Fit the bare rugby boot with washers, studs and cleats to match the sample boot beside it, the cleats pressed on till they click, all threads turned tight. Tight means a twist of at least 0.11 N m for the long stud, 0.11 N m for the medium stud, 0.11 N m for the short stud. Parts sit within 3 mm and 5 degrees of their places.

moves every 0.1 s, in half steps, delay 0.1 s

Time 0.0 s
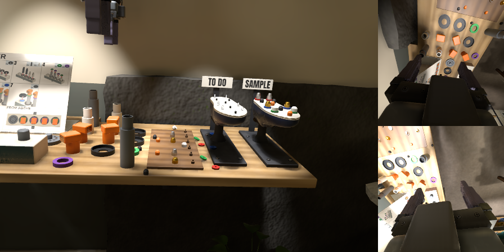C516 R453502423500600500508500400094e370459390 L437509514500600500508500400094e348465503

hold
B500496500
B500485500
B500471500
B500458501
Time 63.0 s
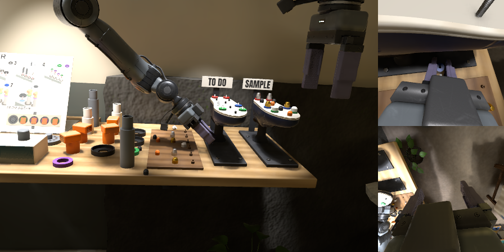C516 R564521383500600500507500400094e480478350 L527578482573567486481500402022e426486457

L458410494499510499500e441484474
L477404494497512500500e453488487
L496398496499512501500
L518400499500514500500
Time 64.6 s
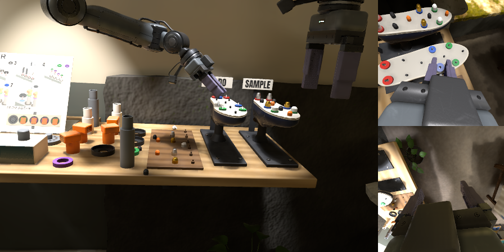C516 R564521383500600500507500400094e480478350 L531541478569567472462499407022e420485458

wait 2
L500502500
L501506501501500499500
L501508501
L500508500
L500510500
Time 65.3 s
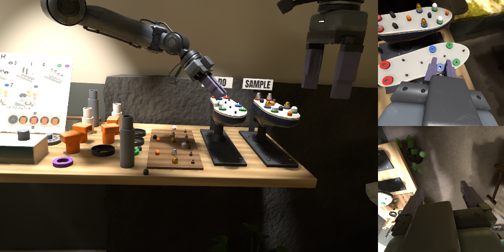C516 R564521383500600500507500400094e480478350 L531542478569566472462500407022e420485458

L500510500
L500508500
L500508500
L500510500
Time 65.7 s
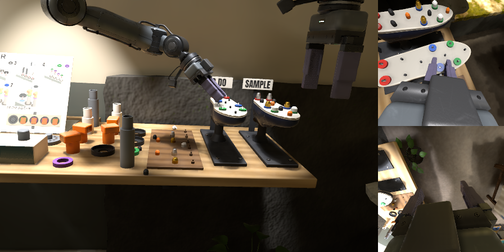C516 R564521383500600500507500400094e480478350 L531544478569566472462500407022e420485458

L500510500
L501508501
L501508501
L500506500
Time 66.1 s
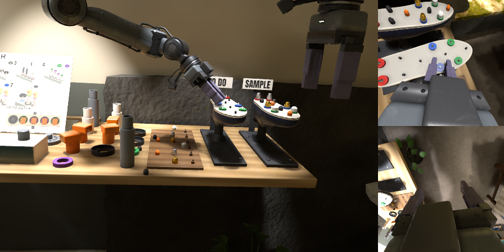C516 R564521383500600500507500400094e480478350 L531546478569566472462500407022e421485459

hold
hold
L500502500500498500510
L500502500500500500507
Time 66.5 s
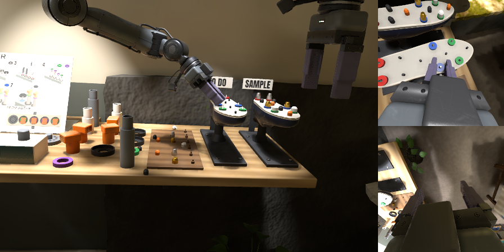C516 R564521383500600500507500400094e480478350 L532547478569566472463500407022e421485459

hold
hold
hold
hold
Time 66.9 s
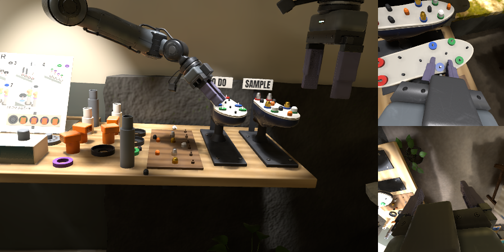C516 R564521383500600500507500400094e480478350 L531547478569566472462500407029e421485459

L501492499
L500480500
L490468501501500504500
L475460506504500510500
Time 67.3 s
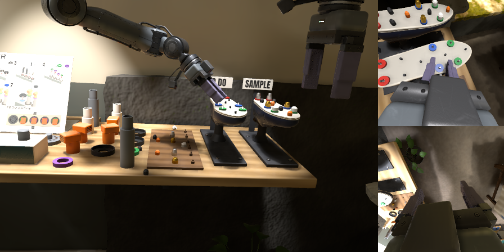C516 R564521383500600500507500400094e480478350 L531544478569567472462500407029e420485459

L460478508508500517500e480496497
L455510511511500523500e483496500
L455536508511502526497e487496507
L459548510511502528500e496498510
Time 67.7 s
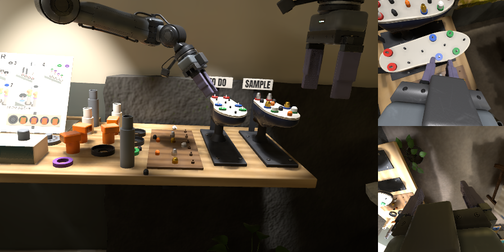C516 R564521383500600500507500400094e480478350 L522542480559578477462501407029e416484458

L466552508511502528500
L473550507513502530500
L473550507513502530500
L473550507513502530500
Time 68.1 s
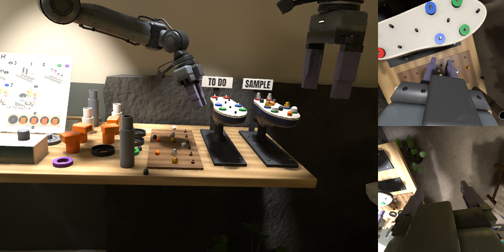C516 R564521383500600500507500400094e480478350 L515554482540590484460501408026e416484461

L473552507513502530500
L475552506514502528500
L473552507513502527500
L473554507511502528500
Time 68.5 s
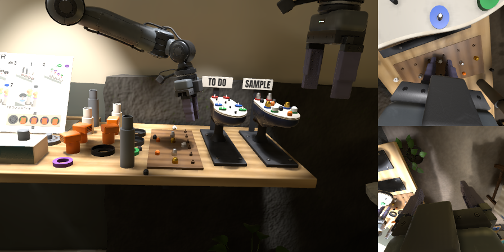C516 R564521383500600500507500400094e480478350 L509565483518598493459501409026e418484467

L477552506510502524500
L484546504508500520500
L489538503506500514500
L496526501
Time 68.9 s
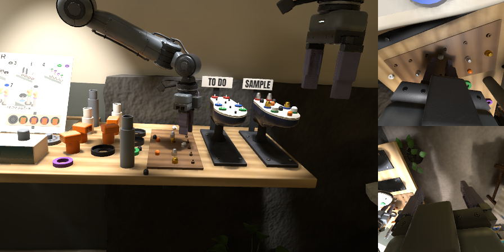C516 R564521383500600500507500400094e480478350 L505575485503600499458501409026e424485474

L497516500
hold
hold
hold
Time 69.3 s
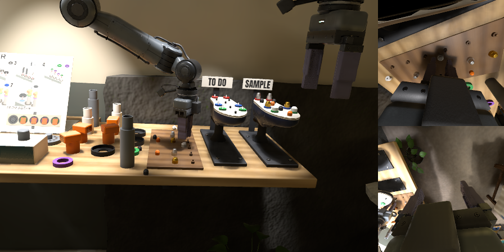C516 R564521383500600500507500400094e480478350 L504579485500600500458500409026e426485475

hold
L500500500
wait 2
L501510501
L501518501
L503522500500502500500
L501524499
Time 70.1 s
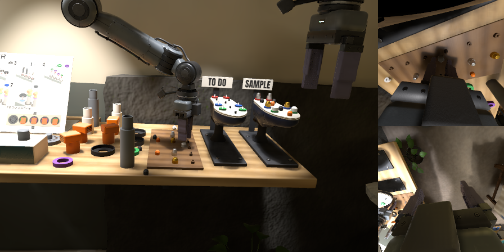C516 R564521383500600500507500400094e480478350 L504581485500600500458500409026e426485476

L500522500
L499518501
L500510500
L500506500
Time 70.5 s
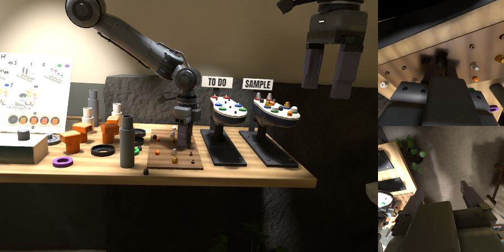C516 R564521383500600500507500400094e480478350 L504586485500600500457500410026e429485477

hold
hold
L501498501500500500484
hold
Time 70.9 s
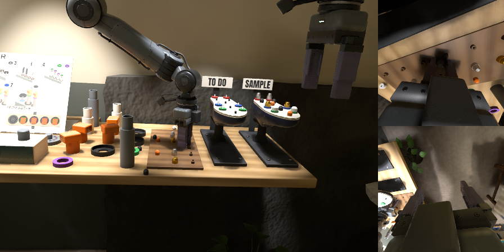C516 R564521383500600500507500400094e480478350 L504587485500600500457500410026e429485477

L500500500
hold
hold
hold
L501486499
